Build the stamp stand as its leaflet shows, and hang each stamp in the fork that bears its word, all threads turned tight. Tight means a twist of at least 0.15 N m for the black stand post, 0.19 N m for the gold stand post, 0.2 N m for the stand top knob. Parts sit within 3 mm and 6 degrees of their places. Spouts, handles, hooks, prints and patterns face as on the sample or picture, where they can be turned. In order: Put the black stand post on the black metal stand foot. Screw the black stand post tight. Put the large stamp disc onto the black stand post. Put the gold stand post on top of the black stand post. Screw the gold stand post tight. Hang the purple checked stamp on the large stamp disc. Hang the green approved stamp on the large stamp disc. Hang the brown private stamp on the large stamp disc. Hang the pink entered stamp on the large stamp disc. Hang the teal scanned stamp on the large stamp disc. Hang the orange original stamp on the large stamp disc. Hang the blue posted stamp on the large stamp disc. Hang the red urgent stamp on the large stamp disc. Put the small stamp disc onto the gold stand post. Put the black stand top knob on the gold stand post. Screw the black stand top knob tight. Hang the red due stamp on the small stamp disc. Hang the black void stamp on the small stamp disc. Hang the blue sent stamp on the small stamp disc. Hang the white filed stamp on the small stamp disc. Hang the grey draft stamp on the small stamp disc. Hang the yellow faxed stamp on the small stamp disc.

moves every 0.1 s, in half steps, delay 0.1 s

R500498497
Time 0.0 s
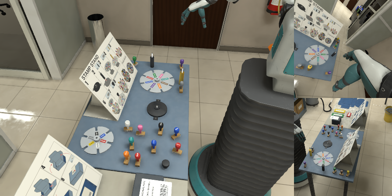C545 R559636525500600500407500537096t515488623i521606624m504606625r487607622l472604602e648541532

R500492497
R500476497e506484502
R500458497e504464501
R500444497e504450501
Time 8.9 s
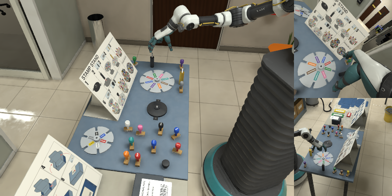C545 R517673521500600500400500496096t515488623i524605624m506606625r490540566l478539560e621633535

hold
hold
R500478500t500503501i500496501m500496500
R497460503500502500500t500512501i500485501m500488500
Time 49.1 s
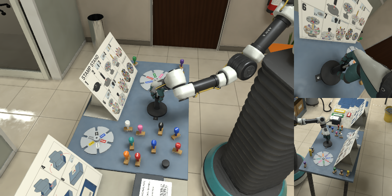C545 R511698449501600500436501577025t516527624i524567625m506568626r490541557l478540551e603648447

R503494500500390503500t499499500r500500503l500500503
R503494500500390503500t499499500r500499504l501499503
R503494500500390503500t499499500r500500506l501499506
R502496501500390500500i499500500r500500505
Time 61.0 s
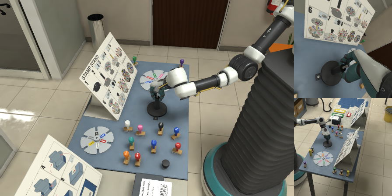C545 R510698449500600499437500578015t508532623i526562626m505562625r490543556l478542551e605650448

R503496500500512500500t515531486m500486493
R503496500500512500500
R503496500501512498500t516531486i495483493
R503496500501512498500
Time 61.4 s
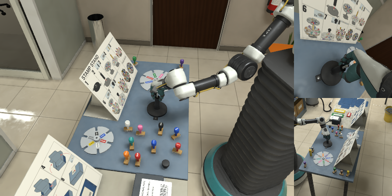C545 R510698449499600499443500582014t508532623i526562626m505562625r490543556l478542551e604649448

R503496500500512500500t517531486
R503496500500512500500
R503496500500512500500t518531486
R503496500500510500500
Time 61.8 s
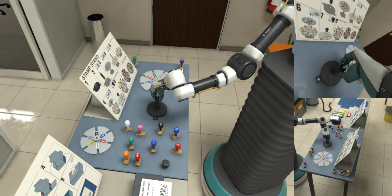C545 R510698449500600500449500586015t509532623i526562625m505562625r490543556l478542551e602647447

R503496500500508500500t519531486i495482493
R503496500500508500500
R503496500500508500500
R503496500500508500500t519532485i495481492
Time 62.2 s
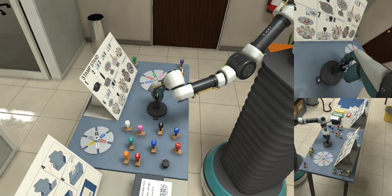C545 R510698449499600500453500588015t510532623i525562626m505562625r490543556l478542551e601646446

R503496500500508500500
R503496500500498500500
Rt520532485
hold
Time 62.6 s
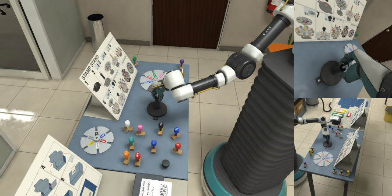C545 R510698449499600500453500588015t510532623i525562626m505562625r490543556l478542551e601646446

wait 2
R501496498t513522492i496487495m500491496
R501498498501504498500t504505499i499497499m500498499
Rt500498500i500501500m500501500
Rt501497500i500503500m500503500
R501498498t502494500i500506500m500507500r500499501l500500501
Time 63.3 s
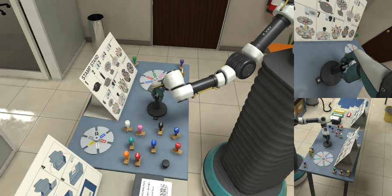C545 R510698449500600500454500589018t509530624i525564626m505563625r490543556l478542551e600645446

R501496498500500500500t504492500i499508499m501510500r500498504l501498503
Rt504495501i499505500m501504501l500499503
Ri499501500r500499506l501498505
R503488500t502496500i499504500m500503500r500499505l500499503
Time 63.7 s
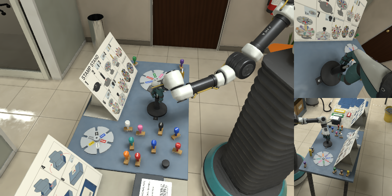C545 R510698449500600500454500589034t513523624i524571625m506572625r490541559l478540553e600645446

R504472501m500504500r500500504l500500503
R507456516500488500500i500503500r500500502l500500502
R515450544500472500500r500500502
R524456575500456500500l501500501
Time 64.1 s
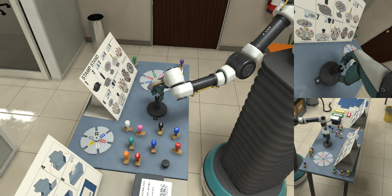C545 R510693450500600500452500588040t515519624i524575625m506574626r490541564l478540558e601646447

R525468594500446500500l501500501
R519484605500440500500r500500501
R507498607500436500500
R497510607502436501500
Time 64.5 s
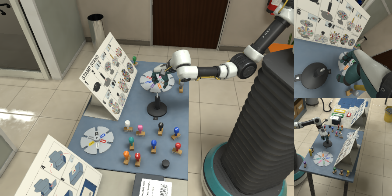C545 R515688468500600500425500566041t515519624i524575625m506574626r490540566l479539559e611657462

R491516607502436501500
R492524603500438500500
R496532598500438500500
R498544590499442502500
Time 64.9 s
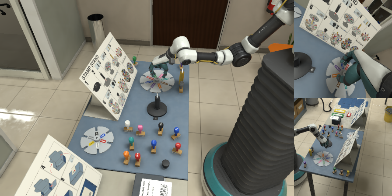C545 R513691489500600500404500528041t515519624i524575625m506574626r490540566l479539559e615659490

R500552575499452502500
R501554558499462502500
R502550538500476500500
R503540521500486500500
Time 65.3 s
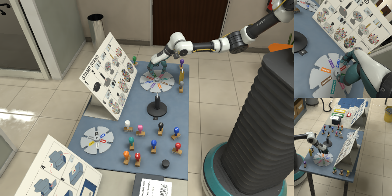C545 R512701505500600500400500494041t515519624i524575625m506574626r490540566l479539559e617653508

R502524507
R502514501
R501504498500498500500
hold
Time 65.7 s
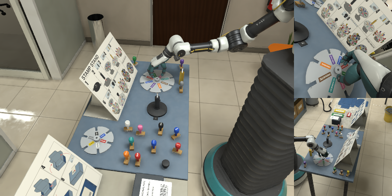C545 R513708508500600500401500487041t515519624i524575625m506574626r490540566l479539559e616653508

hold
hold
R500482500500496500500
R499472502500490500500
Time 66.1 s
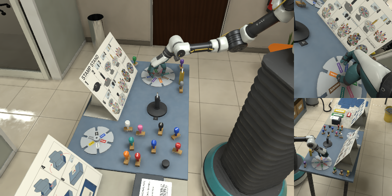C545 R513708508500600500401500486041t515519624i524575625m506574626r490540566l479539559e616652508

R502482507502486501500
R505502509500486500500
R506514508500490500500
R503512503
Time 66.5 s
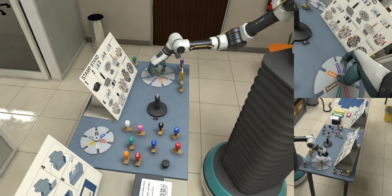C545 R513706510500600500402500478041t515519624i524575625m506574626r490540566l479539559e616651511

hold
R501500498
hold
hold
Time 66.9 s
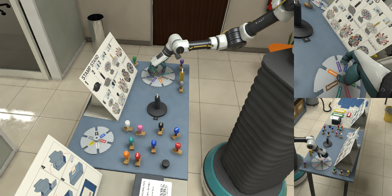C545 R513708510500600500403500476041t515519624i524575625m506574626r490540566l479539559e615651511

hold
R503478500
R503460503
R504452514
R507460526500502500500
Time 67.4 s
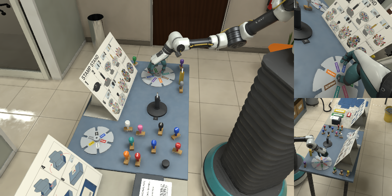C545 R513704511500600500403500477041t515519624i524575625m506574626r490540566l479539559e616650513

R509482542
R510506547500498500500
R509528536
R505534519
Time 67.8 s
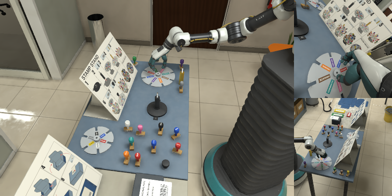C545 R514702519500600500403500476041t515519624i524575625m506574626r490540566l479539559e617646519

R502528507
R502518501
hold
R501500498
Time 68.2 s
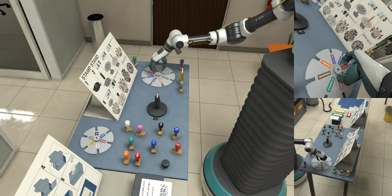C545 R514708521500600500403500476041t515519624i524575625m506574626r490540566l479539559e616647518

hold
R503496500500498500500
hold
hold
hold
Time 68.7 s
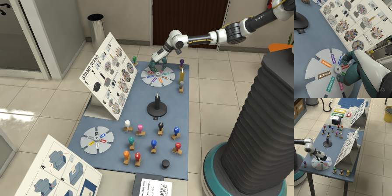C545 R514708521500600500403500475041t515519624i524575625m506574626r490540566l479539559e616647518

R503506497
R503518497
R503526497
R501524498t500505501i500494500m500493500
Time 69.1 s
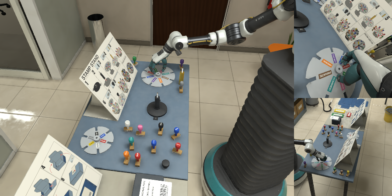C545 R515711521500600500403500475041t515519624i524575625m506574626r490540566l479539559e616647517

R500520497t500511501i500488500m500487500
R501514498t500512500i500488500
R501506498t500506500i500494500
R504504498t501507498i499497499m500497498
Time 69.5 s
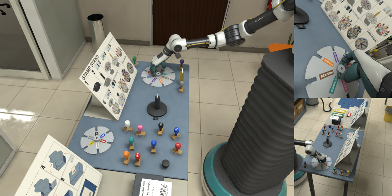C545 R514715521500600500403500475023t515527625i524565626m506564626r490540566l479539559e614648514

Rt502520494i498491497m500492496r500500498l500500498
Rt503531488i497485495m500487494r500500497
Rt504533486i497483494m500485493r500500497l501500497
Rt504533486i497482494m499484493r500500497
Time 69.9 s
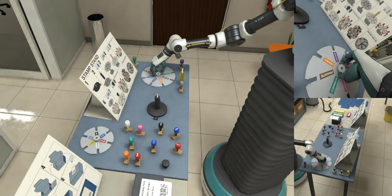C545 R514715521500600500403500475020t515529624i524565626m506563625r490540563l479539557e614648514

Rr500500497l501500498
R503492497t503531487m500485493r500500497l500500498
R502474494t503529488i498483494m501487494r500500497l500500498
R499448483t503527490i498484495m500488495l500500498
R498424465t502522492i499487495m499489495r500501497l500501498
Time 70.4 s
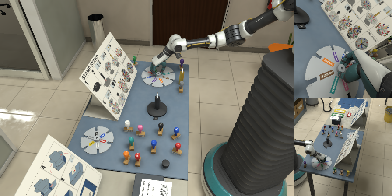C545 R515714520500600500403500475020t515529624i523565626m506563625r490540560l479540554e615648515

R498414441t502518494i499489496m500491496l500501498
R496412421t503520494i498488496
R493418405t503524492i497487496m500489496r499501499l500501499
R491424399500498500500t504528489i497485495m500487494
